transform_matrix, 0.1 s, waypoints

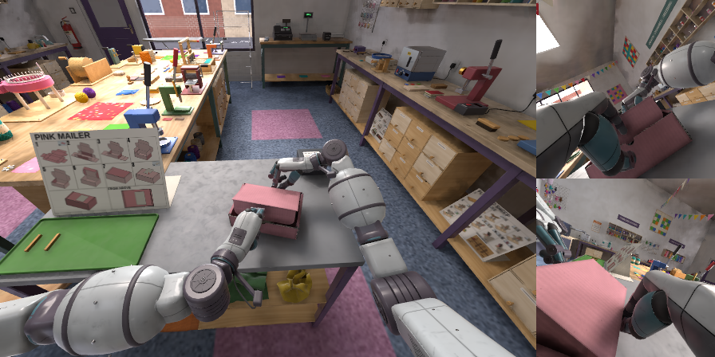R 746 -31 58, -14 44 -89, 26 88 40, 0, tips 19 49 154, 25 65 155, 9 55 93. L 564 28 81, 66 -22 -72, -68 22 -70, 21, tips 21 -29 153, 22 -87 155, 8 -55 93. Base. Head 0 42. Camera 197 0 604, 74 0 -67, 0 -100 0
right matrix: -0.954 0.262 -0.143 0.746 0.175 0.880 0.442 -0.031 0.242 0.397 -0.885 0.058; gripper: 0.000; thumb: 0.019 0.049 0.154; index: 0.025 0.065 0.155; middle: 0.009 0.055 0.093
left matrix: -0.313 -0.681 0.663 0.564 -0.950 0.222 -0.220 0.028 0.003 -0.698 -0.716 0.081; gripper: 0.021; thumb: 0.021 -0.029 0.153; index: 0.022 -0.087 0.155; middle: 0.008 -0.055 0.093
base: 0.000 0.000 0.000
head: 0.000 0.733

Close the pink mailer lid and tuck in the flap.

right matrix: -0.957 0.258 -0.130 0.746 0.178 0.882 0.436 -0.031 0.227 0.394 -0.891 0.058; gripper: 0.001; thumb: 0.021 0.052 0.153; index: 0.025 0.065 0.156
left matrix: -0.312 -0.683 0.660 0.562 -0.950 0.223 -0.219 0.028 0.003 -0.695 -0.719 0.070; gripper: 0.022; index: 0.021 -0.089 0.155; middle: 0.008 -0.054 0.094
base: 0.000 0.000 0.001
head: -0.018 0.730
